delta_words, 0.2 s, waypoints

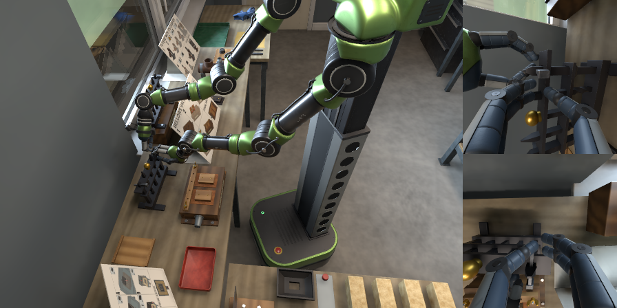R -457 1027 919, -17 98 3, 5 -2 100, 4, tips 0 -11 145, 12 10 147, -12 10 147. L -399 1026 864, -89 36 29, 34 93 -11, 12, tips 0 15 145, 12 -14 147, -12 -14 147. Base. Camera 1214, -5 77 64, 100 6 0

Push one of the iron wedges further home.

R right 13 down 7 near 4 ccw 1 tipright 2 open 11t500489503i500500500m500500500 L left 17 up 4 away 3 tipaway 1 tipleft 2 open 8t500509504i500500500m500500500 B500500500
